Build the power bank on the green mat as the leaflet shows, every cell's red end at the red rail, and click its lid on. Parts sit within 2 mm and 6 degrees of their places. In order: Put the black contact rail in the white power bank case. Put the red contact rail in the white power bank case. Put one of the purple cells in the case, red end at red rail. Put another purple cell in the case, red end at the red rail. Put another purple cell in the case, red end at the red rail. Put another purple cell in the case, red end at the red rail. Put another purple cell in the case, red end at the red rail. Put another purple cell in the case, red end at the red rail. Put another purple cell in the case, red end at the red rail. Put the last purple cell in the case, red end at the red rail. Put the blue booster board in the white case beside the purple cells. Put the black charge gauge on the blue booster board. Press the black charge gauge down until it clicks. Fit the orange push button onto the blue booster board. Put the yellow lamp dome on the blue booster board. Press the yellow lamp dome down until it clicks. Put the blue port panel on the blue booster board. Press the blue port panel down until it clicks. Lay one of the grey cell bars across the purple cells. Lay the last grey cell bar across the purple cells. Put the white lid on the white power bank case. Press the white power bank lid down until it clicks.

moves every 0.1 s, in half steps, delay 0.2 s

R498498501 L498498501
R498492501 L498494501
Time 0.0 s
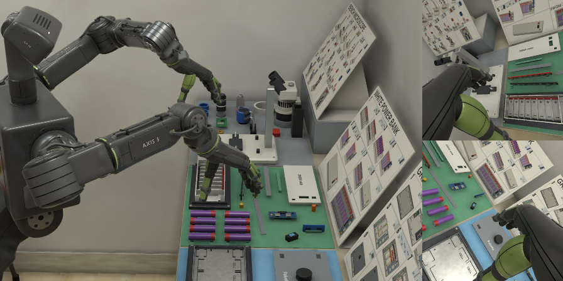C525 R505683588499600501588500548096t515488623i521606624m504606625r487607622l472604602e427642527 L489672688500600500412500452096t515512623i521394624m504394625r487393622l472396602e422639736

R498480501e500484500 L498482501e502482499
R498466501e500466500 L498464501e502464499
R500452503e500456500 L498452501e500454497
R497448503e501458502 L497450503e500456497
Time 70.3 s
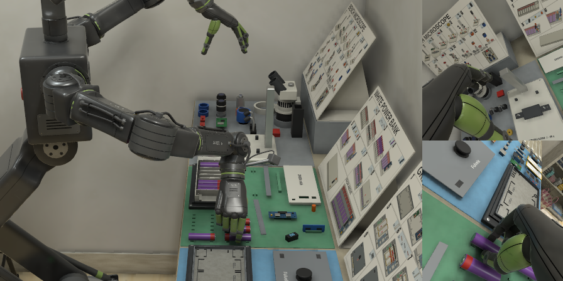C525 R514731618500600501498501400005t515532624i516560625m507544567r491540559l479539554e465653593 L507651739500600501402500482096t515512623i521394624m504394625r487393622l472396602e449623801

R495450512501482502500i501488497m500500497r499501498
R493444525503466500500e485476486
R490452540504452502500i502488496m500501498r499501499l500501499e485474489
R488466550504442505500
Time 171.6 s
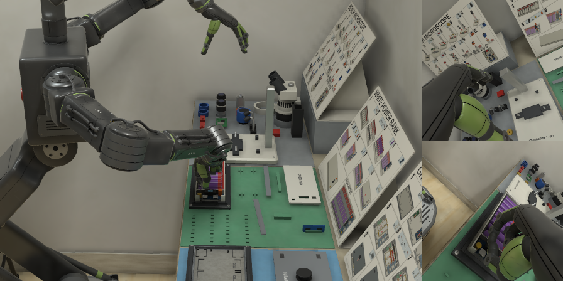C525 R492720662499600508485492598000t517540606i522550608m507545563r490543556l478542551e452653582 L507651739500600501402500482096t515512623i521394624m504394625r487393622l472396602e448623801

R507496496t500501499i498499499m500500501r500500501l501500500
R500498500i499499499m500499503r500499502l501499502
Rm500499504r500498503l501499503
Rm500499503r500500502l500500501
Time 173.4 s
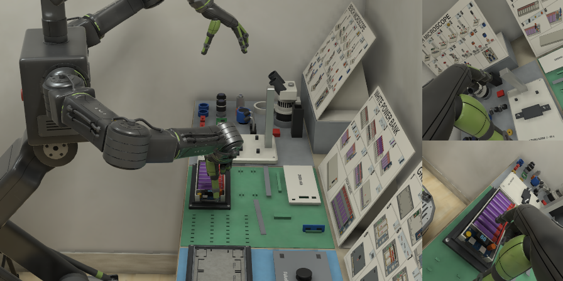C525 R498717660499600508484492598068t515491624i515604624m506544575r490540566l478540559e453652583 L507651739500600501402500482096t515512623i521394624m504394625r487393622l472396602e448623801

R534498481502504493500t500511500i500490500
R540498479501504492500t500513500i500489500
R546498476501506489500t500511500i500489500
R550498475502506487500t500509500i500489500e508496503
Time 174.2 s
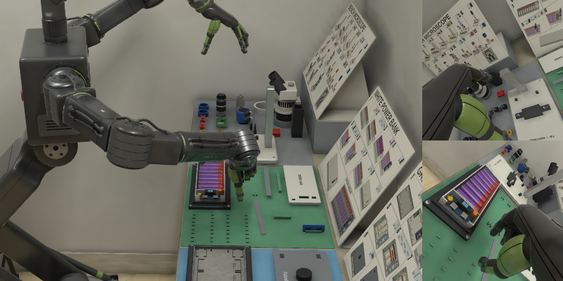C525 R516717651512599510490491599022t515522625i515573626m506544575r490540566l479539560e455653584 L507651739500600501402500482096t515512623i521394624m504394625r487393622l472396602e448623801

R559498470501510483500t500501500i500497500m499500500
R560498469500510482500t500501499i501497499
R559498470500510482500t500506498i501492498m500500499r500500499l500500499
R558498469501508483500t500502500i500499500m501500500r500500499l500499500
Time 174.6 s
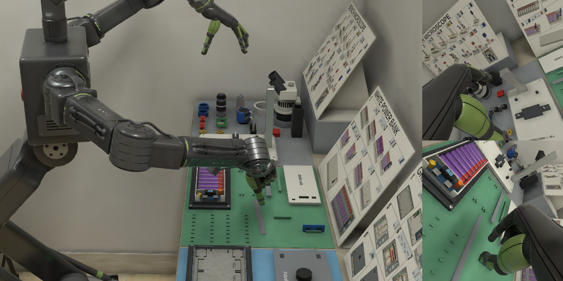C525 R530717644525596511496490599009t515529624i515563625m506544574r490540566l479539560e456655585 L507651739500600501402500482096t515512623i521394624m504394625r487393622l472396602e448623801

R556500470501508483500t500503500i500498500m500500499e517508514
R552500474500508484500t501505499i501495499m500500497r500500498l500500498e519506516
R547498475500508487500t500499500i500501500m500500501r500500501l500501500e520508517
R544502478501506489500t499499501i499504501r500500501l500500501
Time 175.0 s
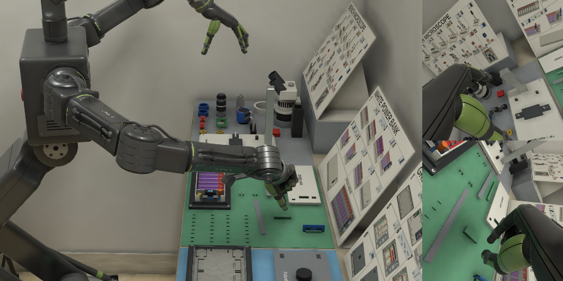C525 R544718637538592510501489599004t515532624i516559625m506544574r490540565l479539560e459657588 L507651739500600501402500482096t515512623i521394624m504394625r487393622l472396602e448624801

R538506480499504490500t499498501m500500502
R534508484498504491500
R529508485499504493500
R519514489500504494500
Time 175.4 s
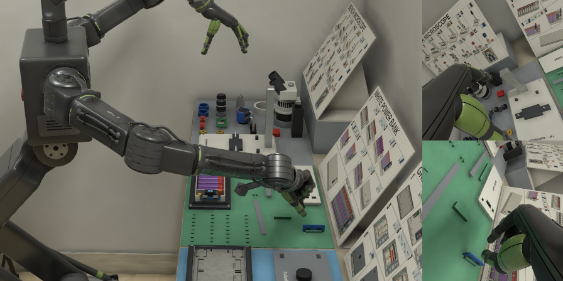C525 R555719632546589508505489599004t515533624i516560625m506544575r490540566l478539560e463659592 L507651739500600501402500482096t515512623i521394624m504394625r487393622l472396602e448623801

R512516495500502494500
R505518496
R500512500
R497506503
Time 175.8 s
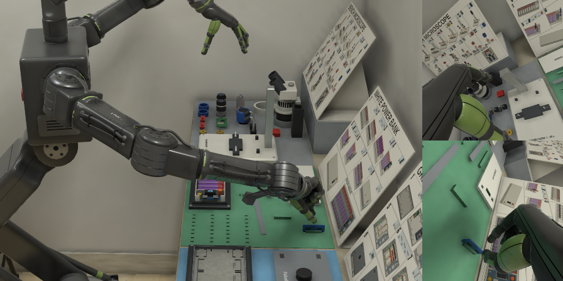C525 R560722629550587507506488599004t515533624i515561625m506544574r490540566l478539560e466663595 L507651739500600501402500482096t515512623i521394624m504394625r487393622l472396602e448623801

hold
R498496501
hold
R498500501
R498508504e502516506
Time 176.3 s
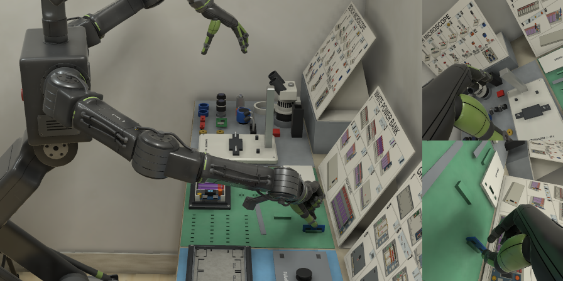C525 R561724629550586507506488599004t515533624i515561625m506544574r490540566l478539560e466664595 L507651739500600501402500482096t515512623i521394624m504394625r487393622l472396602e448623801

R500516506e499524508
R498518504
R497512503
hold
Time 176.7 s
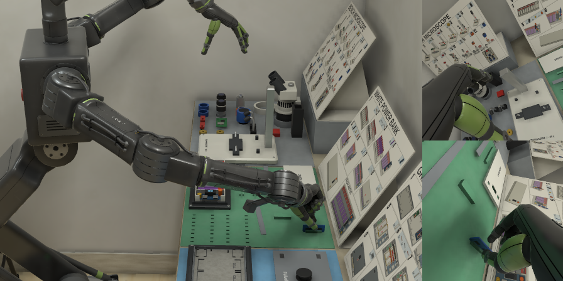C525 R561727629550586507507488599004t515533624i515561625m506544574r490540566l478539560e466667596 L507651739500600501402500482096t515512623i521394624m504394625r487393622l472396602e448623801

hold
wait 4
R498494501
hold
hold
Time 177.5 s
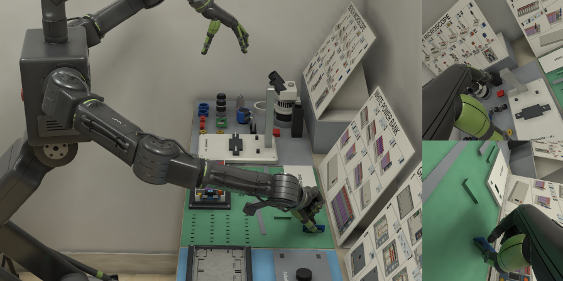C525 R561729629550586507506488599004t515533624i515561625m506544574r490540566l478539560e466668597 L507651739500600501402500482096t515512623i521394624m504394625r487393622l472396602e448623801

R497498503
Rt500505500i500495500
hold
Ri501494500
Rt500504500i501494500
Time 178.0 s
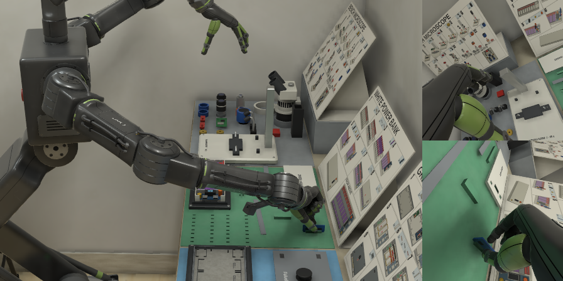C525 R561728629550586507506488599001t515535624i516559626m506544574r490540566l478539560e466668597 L507651739500600501402500482096t515512623i521394624m504394625r487393622l472396602e448623801

Rt500504500i501495500
Rt500504500
Rt501502499i501495498
Rt501506498i501491497m500500498r500500498l501501498
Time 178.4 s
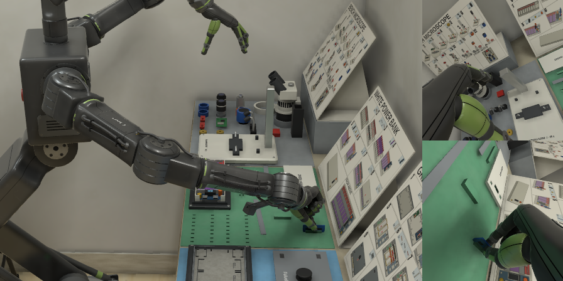C525 R561728629550586507506488599000t515539625i517554626m506544574r490540566l478539560e466668597 L507651739500600501402500482096t515512623i521394624m504394625r487393622l472396602e448623801

Rt501510496i501488496m500500497r500500497
Ri502490496m500500497l501501497
Rt501511496i502489496m500500497r500500497
Rt501510497m500500497r500500497l501500498
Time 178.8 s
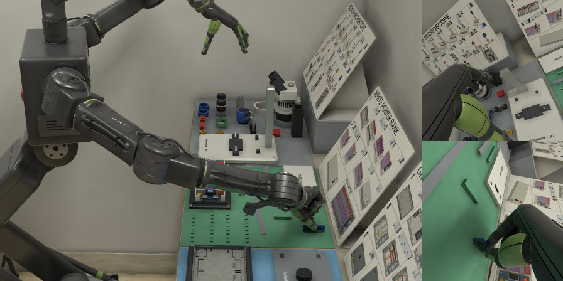C525 R561728629550586507506488599000t515539624i516552626m506544572r490540564l479540558e466668597 L507651739500600501402500482096t515512623i521394624m504394625r487393622l472396602e448623801

Ri501491497m500500497r500500497l500500498
hold
Ri501492497m500500497r500500497l500500498
hold
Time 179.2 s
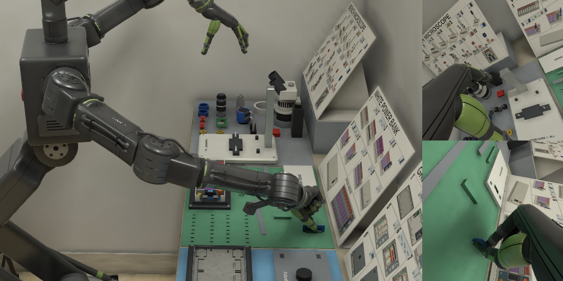C525 R561728630550586507506488599000t515538625i517550625m506544568r490540561l479540555e466668597 L507651739500600501402500482096t515512623i521394624m504394625r487393622l472396602e448623801

Rm500500497r500501497l500501498
R497486500
R496470501m500501497l500501498
R485454507
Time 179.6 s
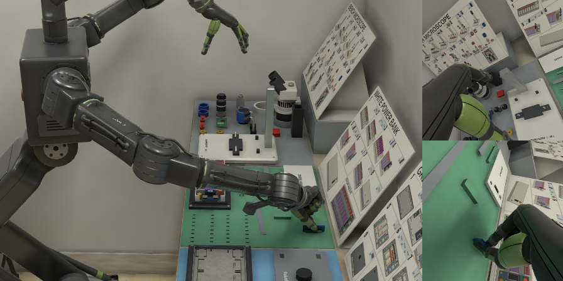C525 R561728630550586507506488599000t515538625i517550625m506544565r490540558l478541553e466668597 L507651739500600501402500482096t515512623i521394624m504394625r487393622l472396602e448623801

R468446517500502497500i501493498r500501499l500501499
R441454530
R416468541500500497500
R401482548500498497500t502512496r499502499
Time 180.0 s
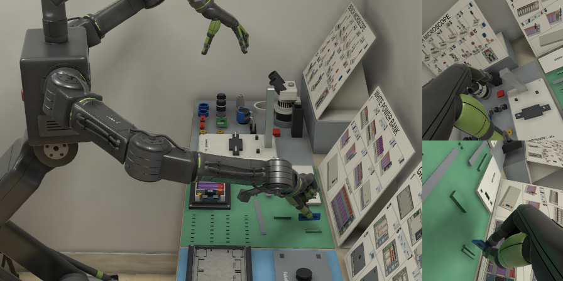C525 R556719632551586506507488599000t515538625i517550625m506545563r490541556l478542551e462664591 L507651739500600501402500482096t515512623i521394624m504394625r487393622l472396602e448623801

R397492552500498497500
R397496555500498497500
R395498556500498497500
R395498553500500497500
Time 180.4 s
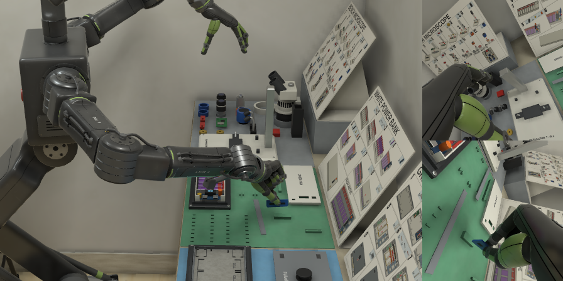C525 R535716641553585506507489599000t515538625i517551625m506545563r490543556l478542551e448659580 L507651739500600501402500482096t515512623i521394624m504394625r487393622l472396602e448623801

R398498551500500497500
R404500548
R416500544502498499500
R429502537
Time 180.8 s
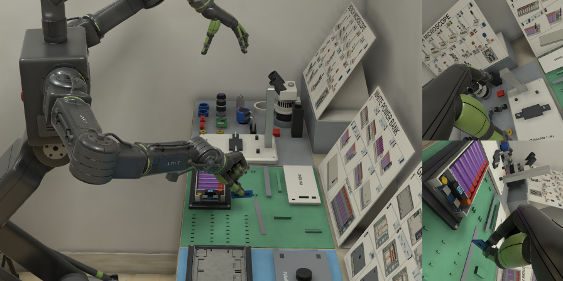C525 R513716652555583506506489599000t515538625i517551625m506545563r490543556l478542551e437656575 L507651739500600501402500482096t515512623i521394624m504394625r487393622l472396602e448623801

R440506531500500500500
R454510524
R469514516
R484510512
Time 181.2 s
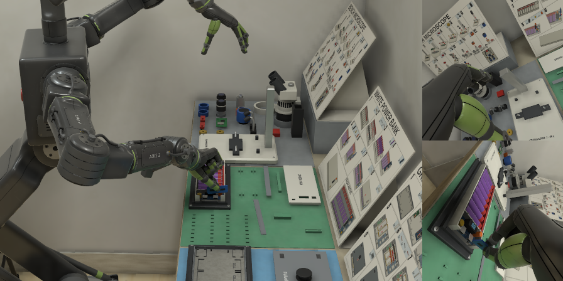C525 R498717659556583507506488599000t515538625i517551625m506545563r490543556l478542551e432656573 L507651739500600501402500482096t515512623i521394624m504394625r487393622l472396602e448623801

R494504505
hold
hold
hold
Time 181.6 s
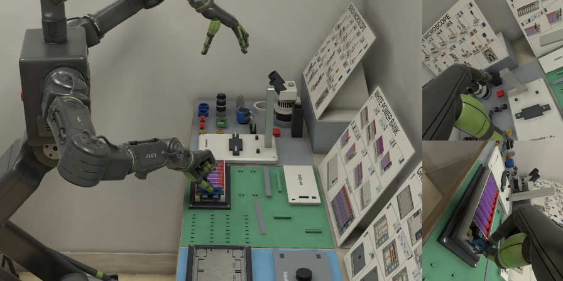C525 R496719661556583507506488599000t515538625i517551625m506545563r490543556l478542551e432657573 L507651739500600501402500482096t515512623i521394624m504394625r487393622l472396602e448623801

hold
R496504501500504500500
R494510502498510501500
R493508504
R494502502
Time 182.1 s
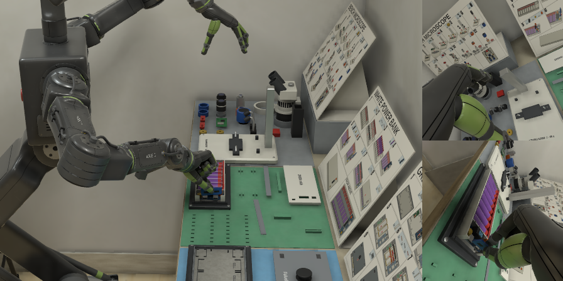C525 R496720661556583506507488599000t515538625i517551625m506545563r490543556l478542551e432657573 L507651739500600501402500482096t515512623i521394624m504394625r487393622l472396602e448623801

R496500501500500506500t502513496i501493498
R498502501499500508500
R501508502499500508500
R501510502501500507500e514496504
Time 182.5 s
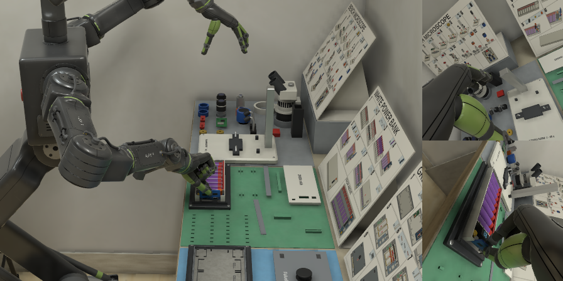C525 R495721661554584504511489599000t515538625i517551625m506545563r490543556l478542551e433657573 L507651739500600501402500482096t515512623i521394624m504394625r487393622l472396602e448623801

R501508502
R500506503i502490497
R498506501
R498502501
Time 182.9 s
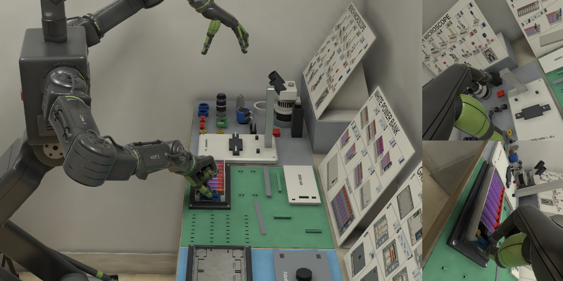C525 R495724661550587504511489599000t515540624i516553626m506545563r490543556l478542551e435657574 L507651739500600501402500482096t515512623i521394624m504394625r487393622l472396602e449623801

hold
hold
Rt501506498i500495498
Rt500501500i500501500
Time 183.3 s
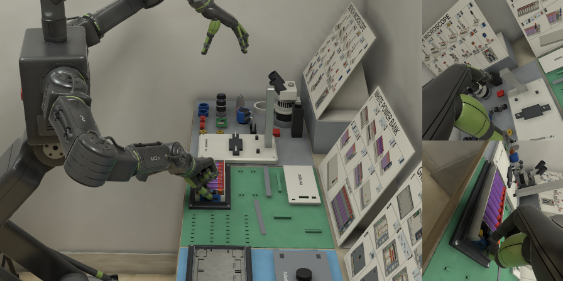C525 R495725661550587504511489599000t515540624i517552626m506545563r490543556l478542551e435657574 L507651739500600501402500482096t515512623i521394624m504394625r487393622l472396602e448623801

Rt500498500i500503501
Rt500497500i500505501
Rt501493500i499512501m500499503r500499502l500499501
Rt501493500i499509499m500499506r501496503l501498505
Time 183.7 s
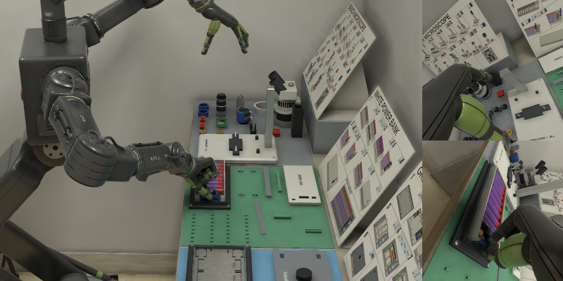C525 R495725661550587504511489599000t514538625i517552626m506545563r490543556l478542551e435657574 L507651739500600501402500482096t515512623i521394624m504394625r487393622l472396602e448623801

R498498501t500498499i498507499r500499505l500499503
Rt500501500i499506498m500500506r500499503l501499505
Ri498507500m500500502r500501505l501499504
Rm500500502
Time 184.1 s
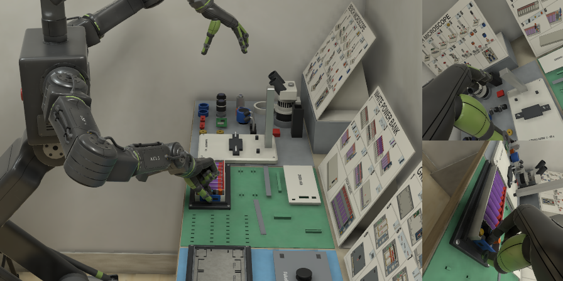C525 R495725660550587504511489599003t515532624i517556625m506544568r490540559l478540555e435657574 L507651739500600501402500482096t515512623i521394624m504394625r487393622l472396602e448623801

Ri498507501m500500502r500501503l500500502
R498494501i498508502m500499503r500500502l500500501
R498488501m500500502
R498484501i498507502m500500502
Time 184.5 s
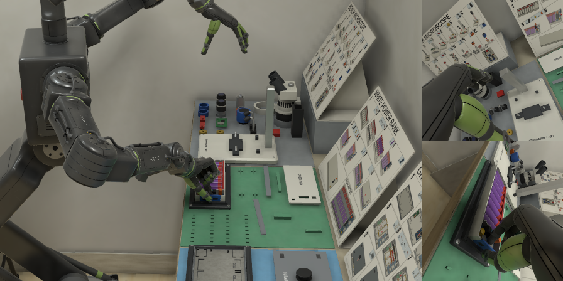C525 R495725660550587504511489599002t515533625i516557624m506544571r490541564l479539559e435657574 L507651739500600501402500482096t515512623i521394624m504394625r487393622l472396602e448623801

R499486498501496504500r500499501
R499488496502492511500
R501488492505488515500i500500501
R501490492506486516500i500496500
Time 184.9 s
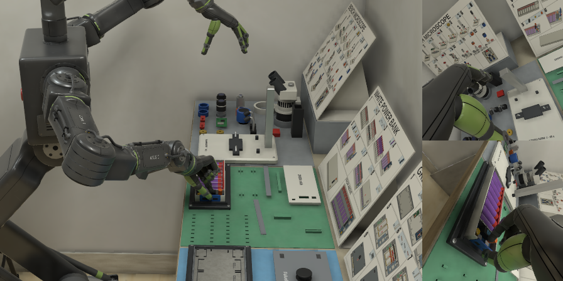C525 R495723660549587504511489599005t515533625i515563625m507543574r490541565l479539559e434656573 L507651739500600501402500482096t515512623i521394624m504394625r487393622l472396602e448623801

R502492490508486522500
R503494492511488538500i501497499
R508496493512490548500
R506500498511492546500
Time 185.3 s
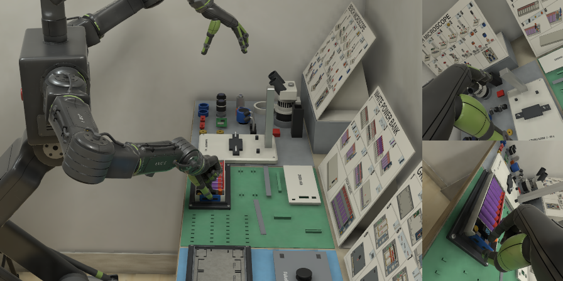C525 R495722658535593512503486599004t515533625i515562626m507544575r490540566l479539559e434655574 L507651739500600501402500482096t515512623i521394624m504394625r487393622l472396602e448623801

R503500500509494537500
R501498502
R498498501501498504500
hold
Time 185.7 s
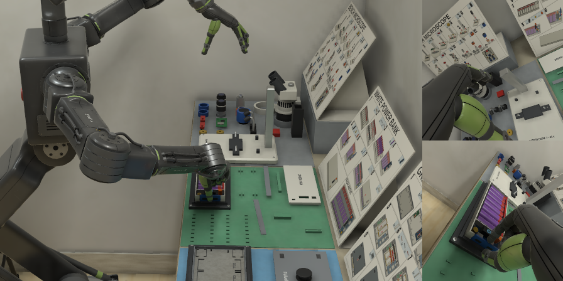C525 R496722657503598521502479598003t515533625i516560625m507544575r490540566l479539559e443657577 L507651739500600501402500482096t515512623i521394624m504394625r487393622l472396602e448623801

hold
hold
hold
hold
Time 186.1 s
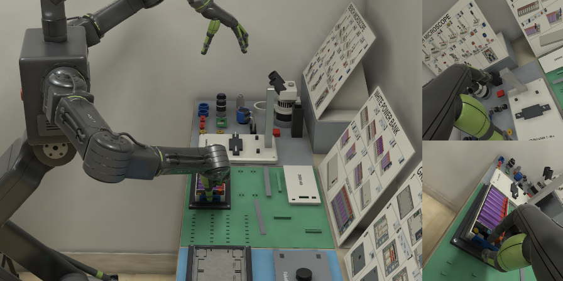C525 R496722657501598522501478598003t515533625i516560625m507544575r490540566l479539559e444657578 L507651739500600501402500482096t515512623i521394624m504394625r487393622l472396602e448623801

R498498501
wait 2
R498500501
R500502500
R500502500498500501500
R498502501
R497502503
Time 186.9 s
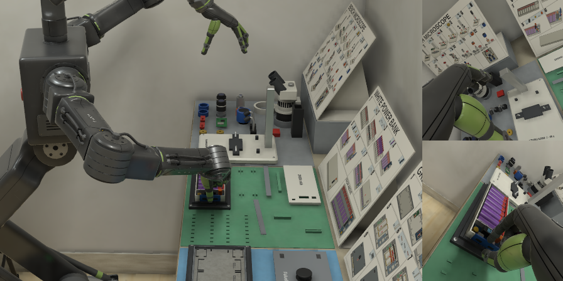C525 R496723657500598522502478598003t515533625i516560625m507544575r490540566l479539559e444657578 L507651739500600501402500482096t515512623i521394624m504394625r487393622l472396602e448623801

R496506501
R496510501i499500500
R497512500
R497514500
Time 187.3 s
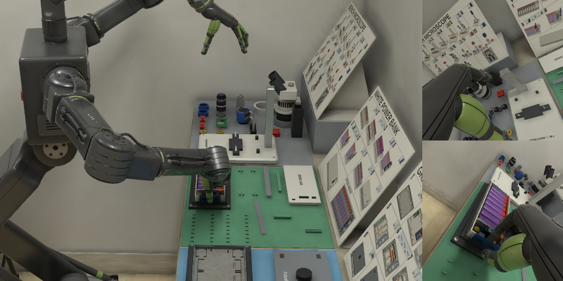C525 R496723657500598521502479598004t515533625i516560625m507544575r490540566l479539559e444657578 L507651739500600501402500482096t515512623i521394624m504394625r487393622l472396602e448623801

R497516497
R497516497
hold
Ri500498500
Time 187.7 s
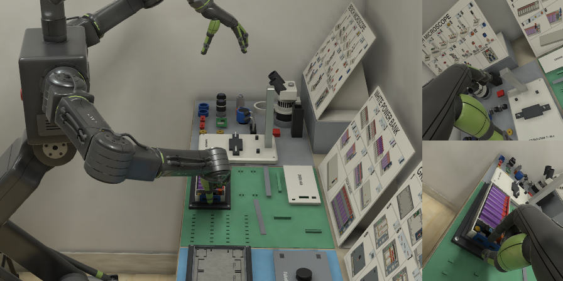C525 R496724657500598522501478598004t515533625i515562625m507544575r490540566l479539559e444658578 L507651740500600500402500482096t515512623i521394624m504394625r487393622l472396602e448623801

Ri500497500
Ri500496500
R497516497
R497518497i500495500
hold
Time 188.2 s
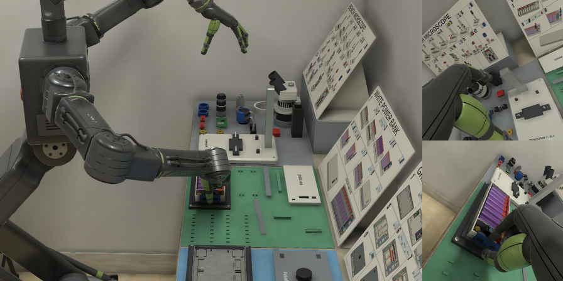C525 R496724657500597522501478597005t515533625i515563626m507544575r490540566l479539559e444658578 L507651740500600500402500482096t515512623i521394624m504394625r487393622l472396602e449623801

Ri501495499
R496520495i501495499
Ri501495499
Ri501495499
R496522495i501494498
R496524495
hold
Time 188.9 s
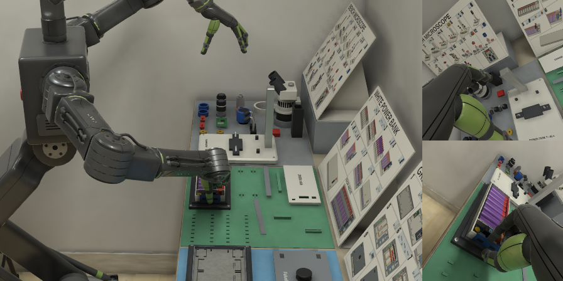C525 R496724657501597523501477597004t515533625i515561626m507544575r490540566l479539559e444658578 L507651740500600500402500482096t515512623i521394624m504394625r487393622l472396602e448623801

hold
R496522490
hold
hold
Ri501494499
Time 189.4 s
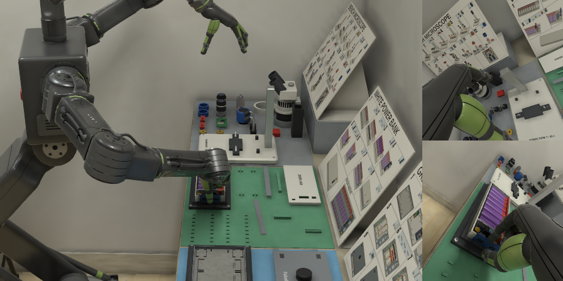C525 R496724657501597523501477597004t515533625i515561625m507544575r490540566l479539559e444658578 L507651740500600500402500482096t515512623i521394624m504394625r487393622l472396602e448623801

hold
hold
hold
Ri500496500
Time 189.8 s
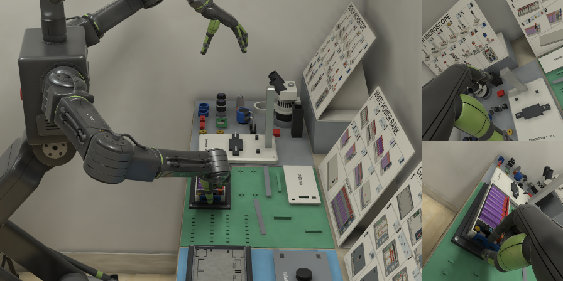C525 R496724657501597523501477597003t515533625i516560625m507544575r490540566l479539559e444658578 L506650740500600500402500482096t515512623i521394624m504394625r487393622l472396602e448623801

Rt500499500i500497501
R496516495497500500500i500498501
R497504500i500499500
R498496504500500500500
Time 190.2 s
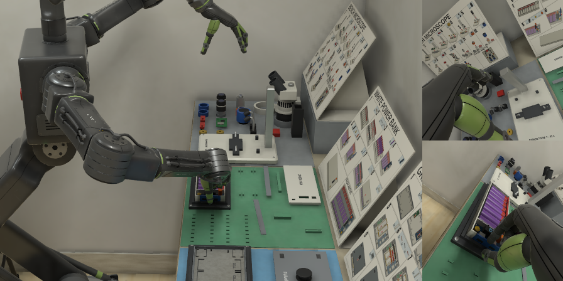C525 R496724657501597523501477597002t515533625i516558625m507544575r490540566l479539559e444658578 L506650740500600500402500482096t515512623i521394624m504394625r487393622l472396602e449623801

R498492504i500500499
R500484503i500501500
R501474504
R510472512i500503501
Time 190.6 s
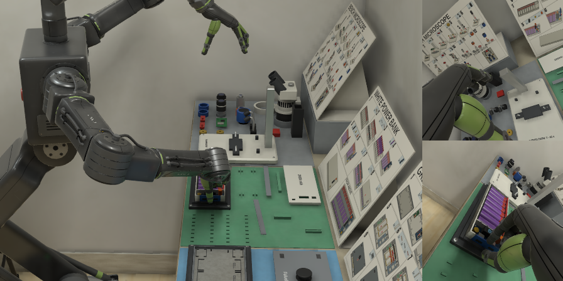C525 R496723657501597523501477597003t515533625i516558625m507544575r490540566l479539559e444658578 L507651739500600501402500482096t515512623i521394624m504394625r487393622l472396602e449623801

R521478521
R527484525
R527488525
R516492518
